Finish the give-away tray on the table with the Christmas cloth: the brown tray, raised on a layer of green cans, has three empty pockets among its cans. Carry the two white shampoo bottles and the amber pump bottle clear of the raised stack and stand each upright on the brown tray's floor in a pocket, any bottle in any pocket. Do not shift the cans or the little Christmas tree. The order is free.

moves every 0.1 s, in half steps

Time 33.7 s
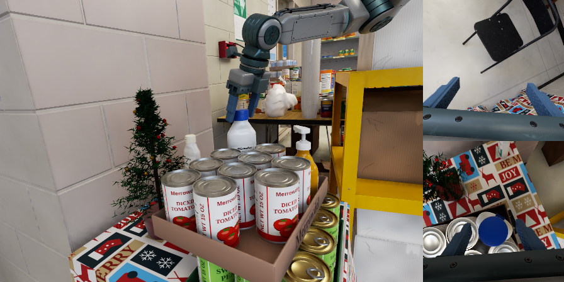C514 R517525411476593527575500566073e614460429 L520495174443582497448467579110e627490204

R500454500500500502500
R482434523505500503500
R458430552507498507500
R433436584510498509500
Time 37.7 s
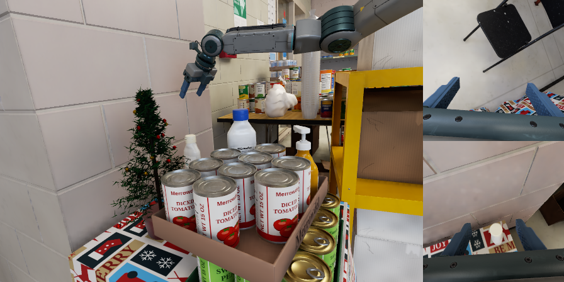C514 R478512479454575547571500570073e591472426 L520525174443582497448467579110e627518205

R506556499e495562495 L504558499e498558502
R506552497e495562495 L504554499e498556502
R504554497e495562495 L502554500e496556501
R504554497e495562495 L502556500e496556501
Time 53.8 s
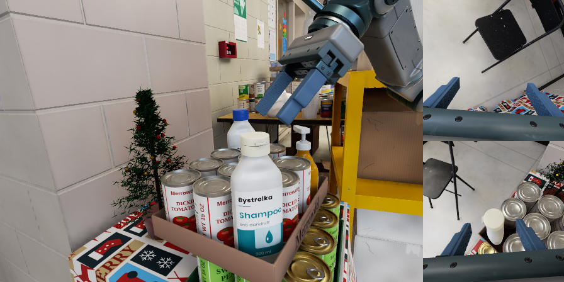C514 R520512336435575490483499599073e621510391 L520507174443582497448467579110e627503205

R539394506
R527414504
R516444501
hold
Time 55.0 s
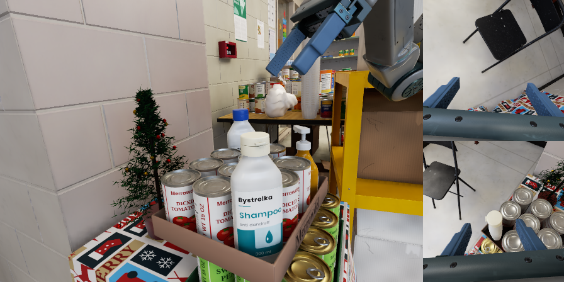C514 R525497337435575490483499599073e613504398 L520507174443582497448467579110e627503205

hold
hold
hold
hold
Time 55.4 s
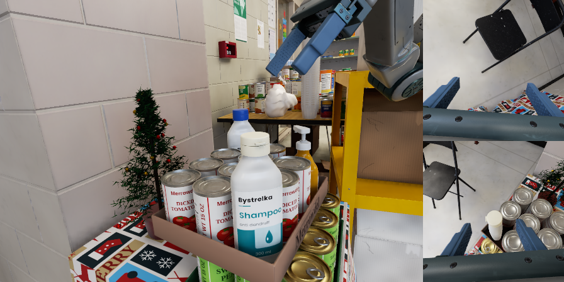C514 R525497337435575490483499599073e613504398 L520507174443582497448467579110e627503205

done
